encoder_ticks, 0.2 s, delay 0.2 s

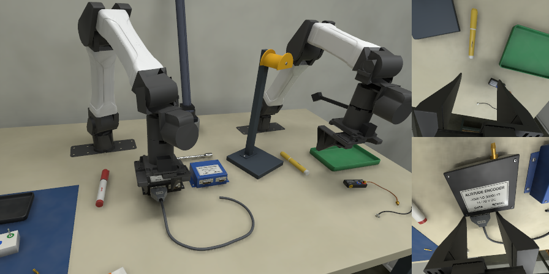R joints 21 11 112 48 95 25, 348 -187 33, 18 -3 -98, 8 100 -2, 62. L joints 1 28 72 83 89 -1, 398 294 110, -6 -1 -100, 2 100 -1, 75. Camera 870 -305 464, -81 36 -47, 37 92 7
2286,2176,3317,2596,3131,2329,62,2056,2369,2871,2990,3064,2042,75

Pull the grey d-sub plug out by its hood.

2285,2197,3334,2549,3133,2329,62,2056,2369,2871,2990,3064,2042,75
